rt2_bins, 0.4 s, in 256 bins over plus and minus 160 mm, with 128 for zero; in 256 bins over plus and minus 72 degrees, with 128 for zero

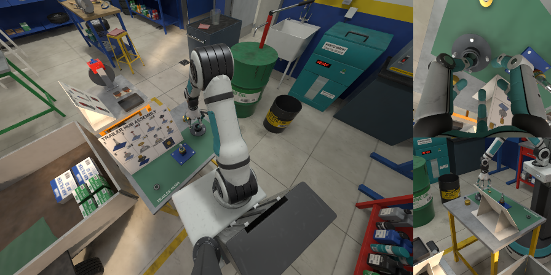R 570 -101 140, 0 1 -100, 9 100 1, 66, tips 0 -41 147, 39 -13 147, 24 33 147, -24 33 147, -39 -13 147. Base. Camera 2 150 894, 47 -29 -84, -52 -85 0

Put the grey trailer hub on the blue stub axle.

0 141 108 95 128 128 130 147 128 128 128 128 128 128 128 128 128 128 128 128 128 128 128 128 128 128
